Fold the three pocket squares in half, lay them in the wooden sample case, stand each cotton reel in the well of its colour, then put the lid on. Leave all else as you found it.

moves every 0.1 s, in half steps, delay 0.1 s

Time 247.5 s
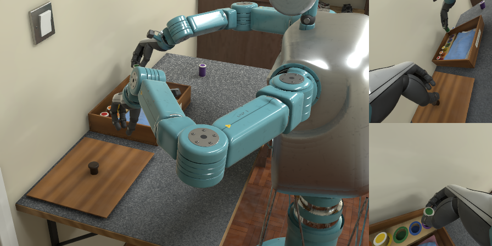C532 R458684623452586482461497592021t515529625i521565625m503566626e549649651 L461679521490599504560509420018t515469624i521436625m504436625e507638433

R461518447e458508450
R467522455503500501500
R476524467
R486528482
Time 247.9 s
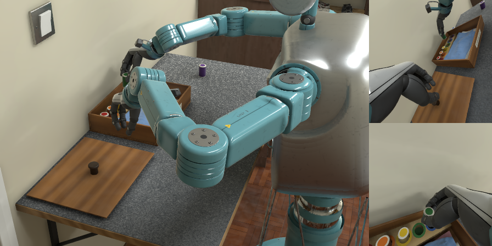C532 R451688613452586483461496592021t515529625i521565625m503566626e542651641 L461679521490599504560509420018t515469624i521436625m504436625e507638433

R495534493
R499536498
R500536500
R500524500
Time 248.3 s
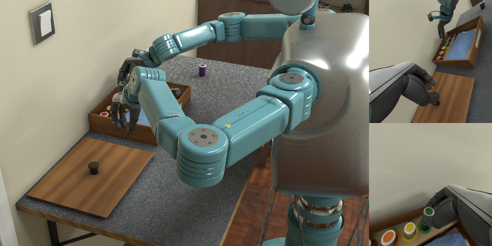C532 R450696612452586483461496592021t515529625i521565625m503566626e542655639 L461679521490599504560509420018t515469624i521436625m504436625e507638433

hold
hold
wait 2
R502502499
R502506499
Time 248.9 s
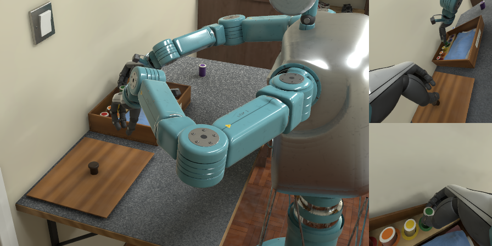C532 R450697611452586483461496592021t515529625i521565625m503566626e542656639 L461679521490599504560509420018t515469624i521436625m504436625e507638433

R501508497
R501508497
R501508497
R502510499
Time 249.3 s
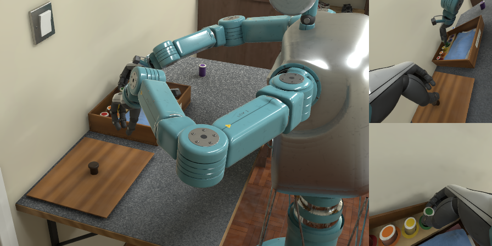C532 R450699611452586483461496592021t515529625i521565625m503566626e542657639 L461679521490599504560509420018t515469624i521436625m504436625e507638433

R500510500
R500510500
R500510500e500498500
R500510500
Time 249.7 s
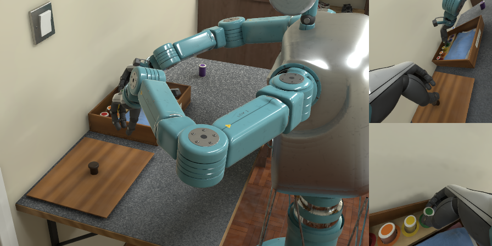C532 R450701611452586483461496592021t515529625i521565625m503566626e542658639 L461679521490599504560509420018t515469624i521436625m504436625e507638433

R500508500
R500510500
R500508500
hold
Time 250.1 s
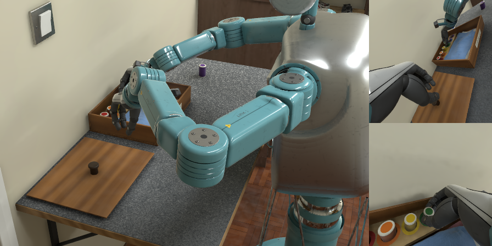C532 R450703611452586483461496592021t515529625i521565625m503566626e542658639 L461679521490599504560509420018t515469624i521436625m504436625e507638433

R500502500
Rt501511497m501495499
hold
hold
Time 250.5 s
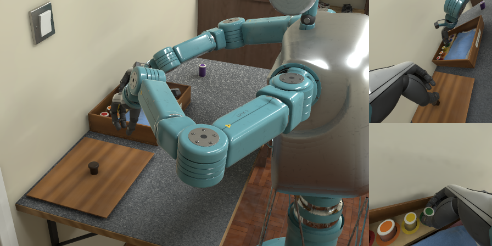C532 R450703611452586483461496592021t515530625i521565625m504566626e542658639 L461679521490599504560509420018t515469624i521436625m504436625e507638433

Rt500505499i500497499m500497499
Rt500499500i500499500m499500500
Rt500499500i500501500m500501500
Rt500498500i500502500m500502500
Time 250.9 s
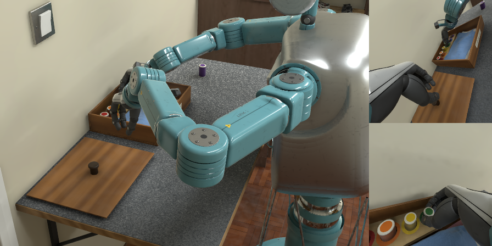C532 R450703611452586483461496592024t515528625i521566625m503567626e542658639 L461679521490599504560509420018t515469624i521436625m504436625e507638433

Rt500498500i500503500m500502500
Rt500497500i500503500m500503500
Rt500497500i500502500m500501499
Rt500498500i500499500m500500499
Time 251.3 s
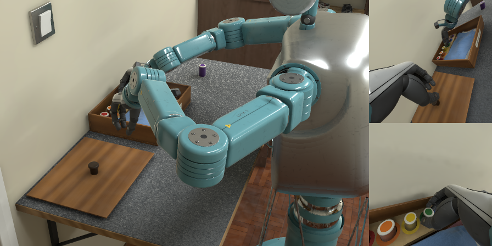C532 R450703611452586483461496592030t514525625i521569625m503570626e542658639 L461679521490599504560509420018t515469624i521436625m504436625e507638433

Rt501500499i500499500
Rm501499500
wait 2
R500490500
R500480500
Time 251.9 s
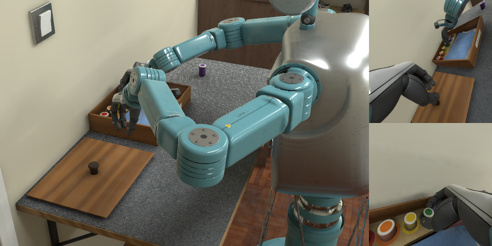C532 R450703611452586483461496592028t515525624i521568625m504569626e542658639 L461679521490599504560509420018t515469624i521436625m504436625e507638433

R501476502
R500476500
R500476500
R499478498
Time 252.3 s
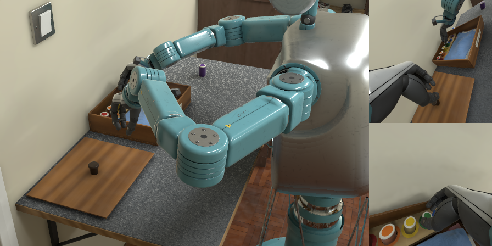C532 R450698611452586483461496592028t515525624i521568625m504569626e542656639 L461679521490599504560509420018t515469624i521436625m504436625e507638433

R500488500
R500496500
hold
hold
R504486505500502500500t500497501i500503500m500503500
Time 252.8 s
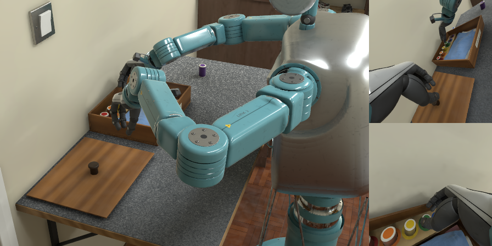C532 R450696611452586484461496592028t515525624i521568625m504569626e542655640 L461679521490599504560509420018t515469624i521436625m504436625e507638433

R511474511t500494501i500506500m500506500
R515466516497504499500t500495500e508478520
R517468521
R518476523500504500500
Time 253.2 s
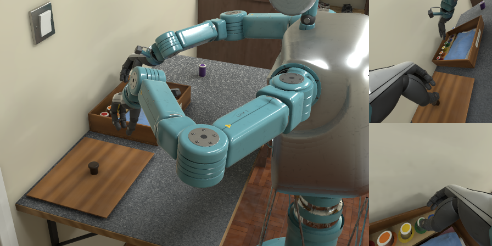C532 R453690614452586484463497593039t515520624i521574625m504574626e543652643 L461679521490599504560509420018t515469624i521436625m504436625e507638433

R518486529500506500500
R519494536498508501500
R522500543498510501500
R520502550498510501500
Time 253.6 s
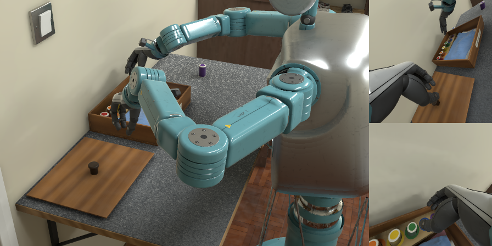C532 R457688622451586486468498595040t515520624i521574625m504574626e547652648 L461679521490599504560509420018t515469624i521436625m504436625e507638433

R520502555498510501500e526496528
R519502557497510499500e526494528
R518502560497512499500e526496526
R516504560498512501500
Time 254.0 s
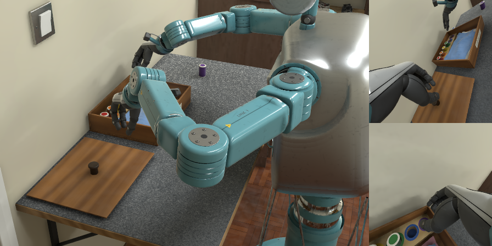C532 R461688634450586488476499597040t515520624i521574625m504574626e553651654 L461679521490599504560509420018t515469624i521436625m504436625e507638433

R513504559500510500500
R513506553500508500500
R511512548498508501500
R508524546498506501500
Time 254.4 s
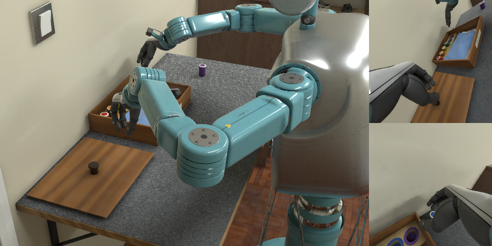C532 R464690645449585491482500598040t515520624i521574625m504574626e558652658 L461679521490599504560509420018t515469624i521436625m504436625e507638433

R505534545500506500500
R503542535500504500500e510510504
R502546525500504500500
R502544514
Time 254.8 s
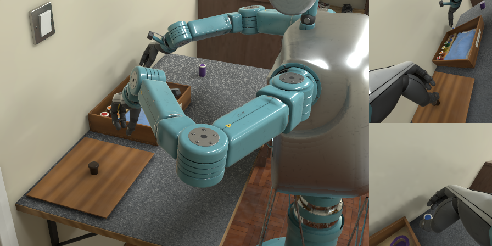C532 R465699654448585492486500599040t515520624i521574625m504574626e561655660 L461679521490599504560509420018t515469624i521436625m504436625e507638433

R501542504
R500536500
R500532500
R500518500
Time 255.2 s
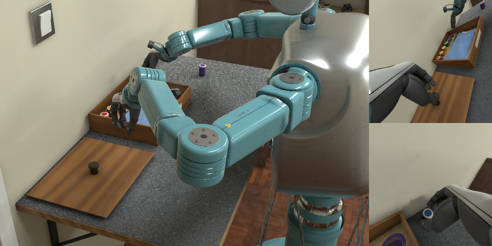C532 R465707654448585492486500599040t515520624i521574625m504574626e561659659 L461679521490599504560509420018t515469624i521436625m504436625e507638433

R499506498
hold
hold
Rt500503500i500497500m500497500
Rt500505500i500495500m500494500
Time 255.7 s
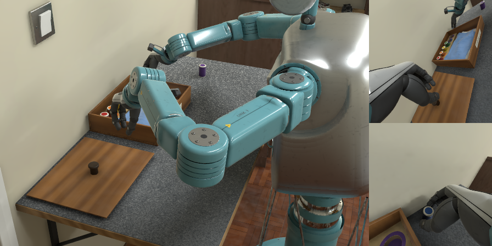C532 R465707654448585492486500599039t515520624i521574625m504574626e561659658 L461679521490599504560509420018t515469624i521436625m504436625e507638433

Rt500505500i500495500
Rt500504500i500495500m500494500
Rt500504500i500495500m500494500
Ri500495500m500494500
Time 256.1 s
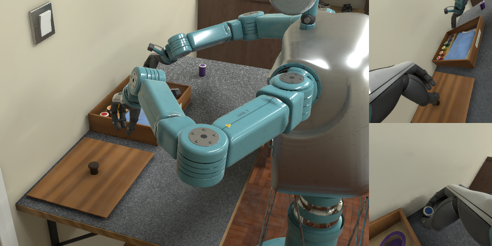C532 R465707654448585492486500599026t515525624i521567626m504566626e561659658 L461679521490599504560509420018t515469624i521436625m504436625e507638433

Rt500504500i500495500m500494500
Rt500499500i500494500m500500499
Rt500502500i500498500m500498499
Rt500507498i500497498m500497498
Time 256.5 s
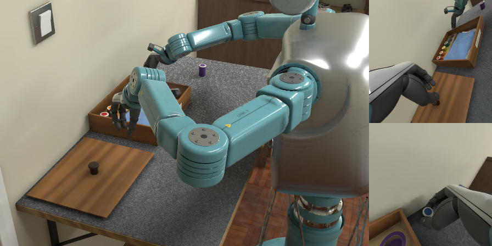C532 R465707654448585492486500599024t515525625i521563626m504564625e561659658 L461679521490599504560509420018t515469624i521436625m504436625e507638433

Rt501511498i500496498m500496499
hold
Rm500496499
hold
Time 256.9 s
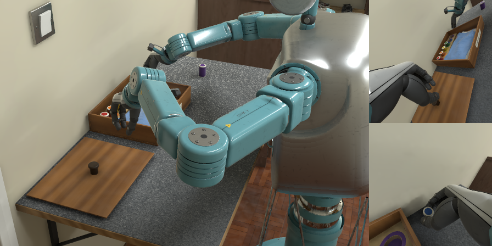C532 R465707654448585492486500599022t516527624i521564625m504564626e561659658 L461679521490599504560509420018t515469624i521436625m504436625e507638433

Ri499495499
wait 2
R500488500
R500476500
R500466500
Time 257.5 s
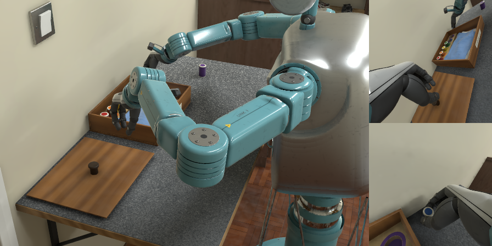C532 R465704654448585492486500599022t516527624i521564625m504564626e561658659 L461679521490599504560509420018t515469624i521436625m504436625e507638433

R502462499e501478508
R503458501e499474509
R504456499
R501450493499498498500
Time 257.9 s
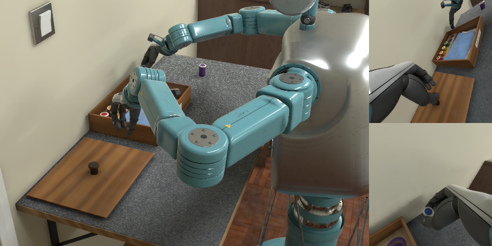C532 R465696654448585492486500599022t516527624i521564625m504564626e561654660 L461679521490599504560509420018t515469624i521436625m504436625e507638433

R501444487500496500500
R501450480500494500500
R499460477500494500500t499508498
R496478469499492498500
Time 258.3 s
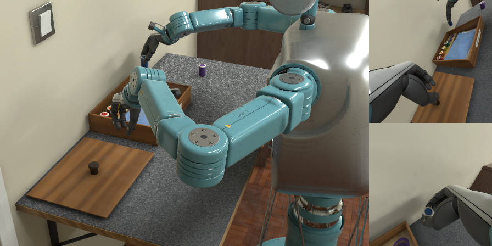C532 R466686650449585490483500598022t516527624i521564625m504564626e561650661 L461679521490599504560509420018t515469624i521436625m504436625e507638433

R492490464501490497500
R488496455502488499500e485494489
R486498450500486500500e481494486
R484500444499486498500e478498483
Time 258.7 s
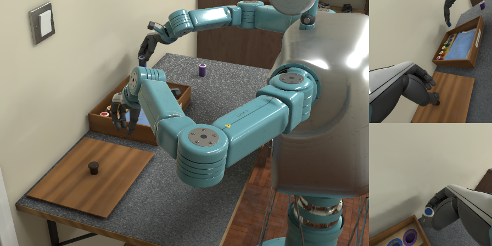C532 R463684640450586487474500597022t515526624i521563625m504564626e557649658 L461679521490599504560509420018t515469624i521436625m504436625e507638433

R482502445499486498500e475500480
R479500448502486499500
R479498453500488500500
R477504460500490500500
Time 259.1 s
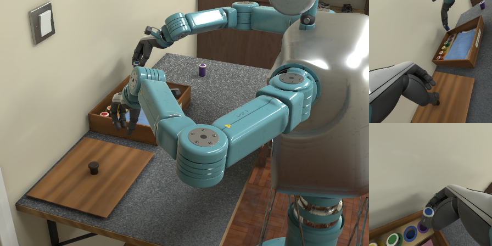C532 R459684628453586482464500593022t515526624i521563625m504564626e552649654 L461679521490599504560509420018t515469624i521436625m504436625e507638433

R476514467500492500500
R479528474500494500500
R484538481
R491540489
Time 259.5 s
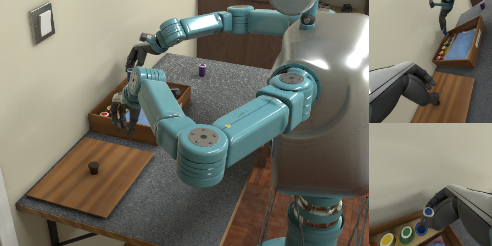C532 R455689623454587480461500592022t515526624i521563625m504564626e548652649 L461679521490599504560509420018t515469624i521436625m504436625e507638433

R497536497e498512494
R501534502e502510499
R501528502
R500518500
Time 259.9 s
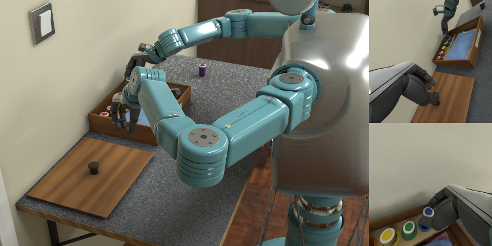C532 R454697623454586480461500592022t515526624i521563625m504564626e548655649 L461679521490599504560509420018t515469624i521436625m504436625e507638433

hold
R500502500
hold
hold
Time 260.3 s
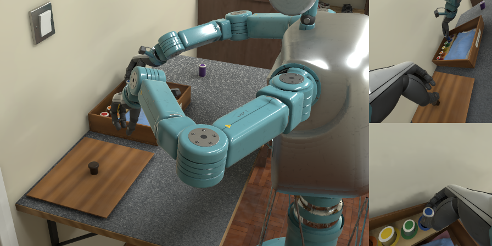C532 R454698623454586480461500592022t515526624i521563625m504564626e548655648 L461679521490599504560509420018t515469624i521436625m504436625e507638433

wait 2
R500502500
R500506500
R500508500
R500508500
R500510500t501509498i500496499m500495498
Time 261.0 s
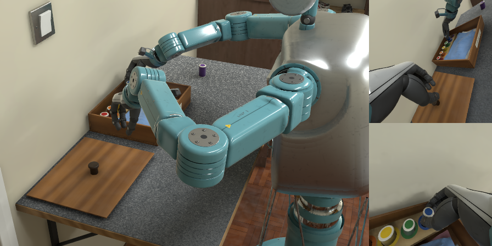C532 R454699623454586480461500592022t515526624i521563625m504564626e548656648 L461679521490599504560509420018t515469624i521436625m504436625e507638433

R500510500
R500510500
R500510500
R500510500
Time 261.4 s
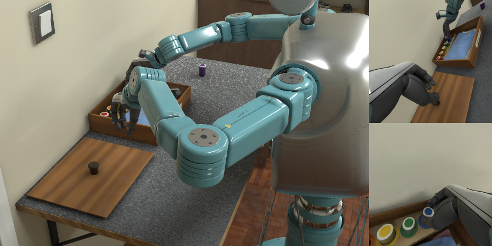C532 R454701623454586480461500592022t515526624i521563625m504564625e549657648 L461679521490599504560509420018t515469624i521436625m504436625e507638433

R500510500
R500510500
R500508500
R500506500
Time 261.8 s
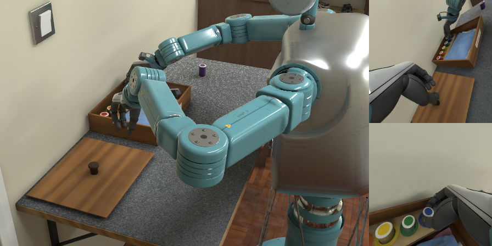C532 R454703623454586480461500592022t515526624i521563625m504564625e549658648 L461679521490599504560509420018t515469624i521436625m504436625e507638433

R500504500
hold
hold
hold
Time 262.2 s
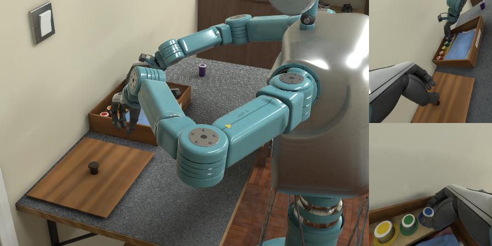C532 R454704623454586480461500592022t515526624i521563625m504564625e549658647 L461679521490599504560509420018t515469624i521436625m504436625e507638433

Rt500504499i500498499m500498499
Rt500501500i500499500m500499500
Rt500499500i500501500m500501500
Rt500499500i500502500m500502500
Rt500498500i500503500m500503500
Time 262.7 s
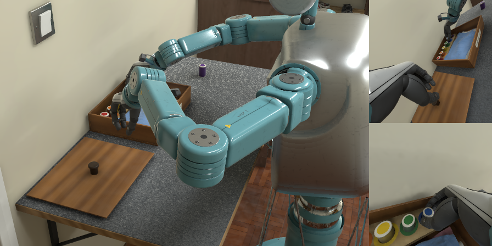C532 R454704623454586480461500592025t515525625i521565625m504565626e549658647 L461679521490599504560509420018t515469624i521436625m504436625e507638433

hold
Ri500503500m500503500
Rt500501500
hold
hold
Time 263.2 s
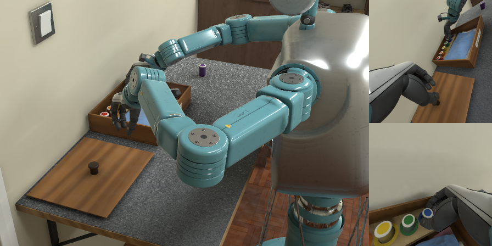C532 R454704623454586480461500592029t515525625i521568625m504569626e549658647 L461679521490599504560509420018t515469624i521436625m504436625e507638433

Rt500501500
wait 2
R500490500
R499480498
R500476500
R500478500
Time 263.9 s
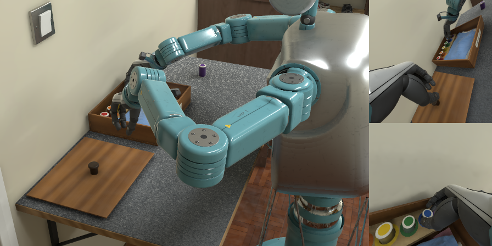C532 R454701623454586480461500592029t515525625i521568625m504569626e549657648 L461679521490599504560509420018t515469624i521436625m504436625e507638433

R500478500
R500478500e497482503
R500486500
hold
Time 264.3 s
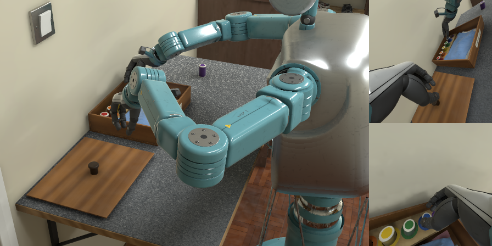C532 R454696623454586480461500592029t515525625i521568625m504569626e548654648 L461679521490599504560509420018t515469624i521436625m504436625e507638433

hold
R500500500
R503498501502498499500t500498500i500502500m500502500
R510490504504494499500t500493500i500507500m500507500
R520480511507492495500
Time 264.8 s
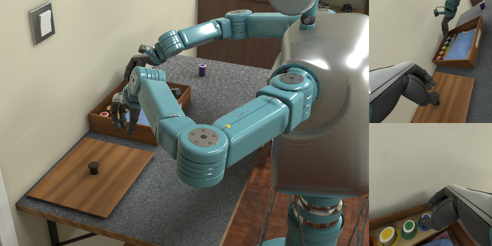C532 R455696623454587481460499592030t515524625i521569625m504570626e549654649 L461679521490599504560509420018t515469624i521436625m504436625e507638433

R526474516509490494500
R530472516510486494500
R533474517512484493500
R534474521514484492500
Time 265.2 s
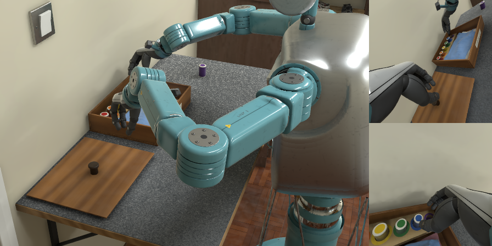C532 R461691626459590483452495588042t515518625i521575625m504576626e554650655 L461679521490599504560509420018t515469624i521436625m504436625e507638433

R535484523516482491500
R538492524516480491500
R539496527516480491500
R540498529518478491500e537480528
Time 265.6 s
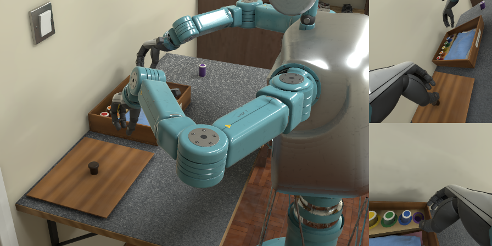C532 R470688632468594489439488578042t515518625i521575625m504576626e561647661 L461679521490599504560509420018t515469624i521436625m504436625e507638433

R540500529520476490500
R540500529521476487500
R542500530523474487500
R543500532523472487500
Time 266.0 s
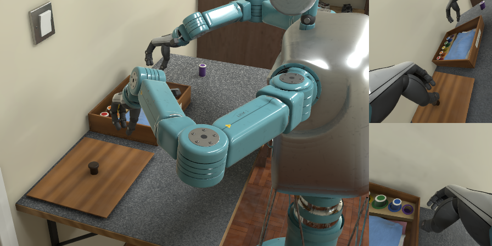C532 R478688638476597498426483565042t515518625i521575625m504576626e569643667 L461679521490599504560509420018t515469624i521436625m504436625e507638433

R544500534523472487500
R542500535523472488500
R542500535523472488500
R544502534523472487500
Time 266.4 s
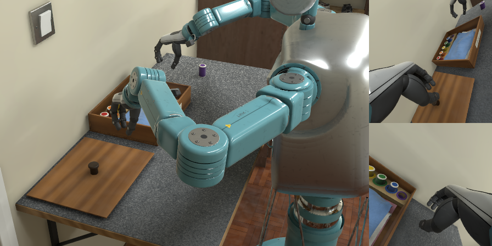C532 R487688646483598511413480545042t515518625i521575625m504576626e579641671 L461679521490599504560509420018t515469624i521436625m504436625e507638433

R544502534523472487500
R542502535523472487500e548484513
R542502535523474488500
R542502535522476489500
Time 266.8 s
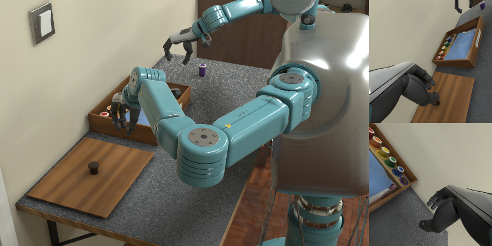C532 R497688654489596525404483523042t515518625i521575625m504576626e590639674 L461679521490599504560509420018t515469624i521436625m504436625e507638433

R543504537521476487500
R541504537519476488500
R541506537518478491500
R541508537518478491500
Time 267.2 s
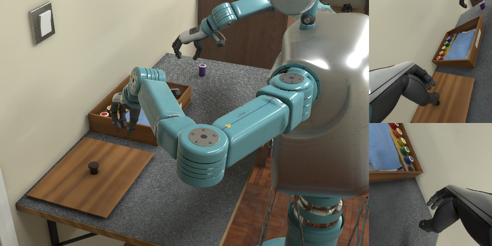C532 R506689662491592537401489503042t515518625i521575625m504576626e601638675 L461679521490599504560509420018t515469624i521436625m504436625e507638433

R544518538520478490500
R543528543518480491500
R539536538514482492500
R532540532512486493500
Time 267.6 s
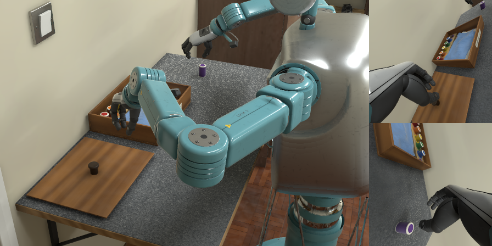C532 R515693671490587548401496487042t515518625i521575625m504576626e612639675 L461679521490599504560509420018t515469624i521436625m504436625e507638433

R521542520509490494500
R511544511
R504546505
R500546500500500500500
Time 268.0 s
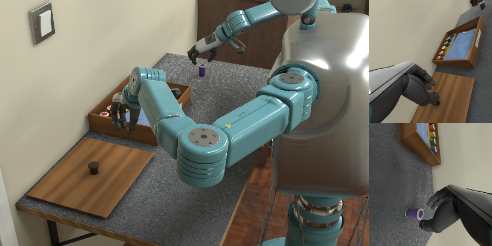C532 R519702675490585551402500481042t515518625i521575625m504576626e614641675 L461679521490599504560509420018t515469624i521436625m504436625e507638433

R499530498
hold
hold
hold
